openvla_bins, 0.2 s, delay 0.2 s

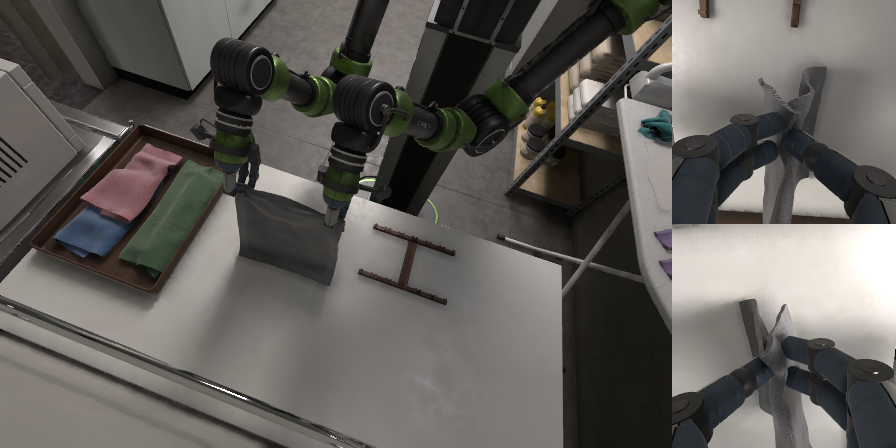R -189 -82 675, -9 48 87, 32 -81 48, 3, tips 0 -14 144, 12 6 147, -12 6 145. L -1 -17 655, -10 48 87, -32 81 -49, 0, tips 0 8 145, 12 -8 147, -12 -10 147. Base. Camera 1628, 9 -48 -87

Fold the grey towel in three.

129 124 124 128 128 128 0 128 128 128 128 128 128 128 128 128 129 124 124 128 127 128 0 128 128 128 128 128 128 128 128 128 128 128 128
